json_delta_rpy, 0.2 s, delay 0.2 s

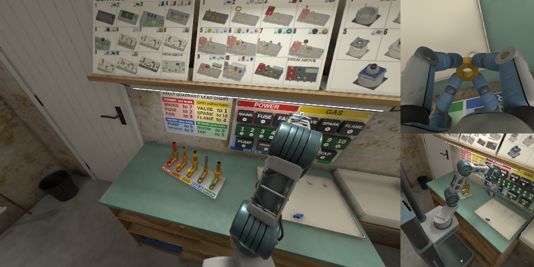R 583 -114 142, 1 0 -100, 91 42 0, 27, tips 0 -23 157, 23 0 157, 0 23 157, -23 0 157. Base. Camera 25 180 735, 78 15 -61, 19 -98 0

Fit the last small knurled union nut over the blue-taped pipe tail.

{"arm": {"position": {"x": -2.8, "y": 45.2, "z": 6.5}, "grip": 0.07}}
